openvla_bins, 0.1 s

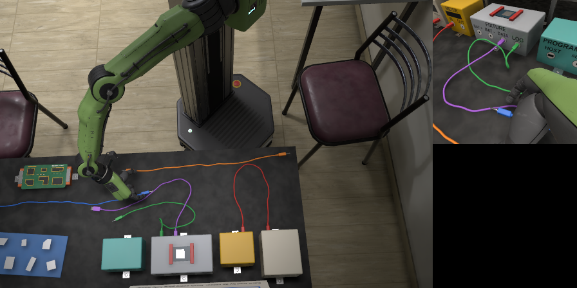R -276 142 1477, 44 -8 90, 34 94 -8, 51, tips 15 2 124, 15 92 125, 6 43 74, -10 40 66. Base. Camera 1471, -2 -37 -93

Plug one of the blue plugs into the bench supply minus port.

129 129 130 127 128 129 135 128 128 128 128 128 128 128 128 128 128 128 128 128 128 128
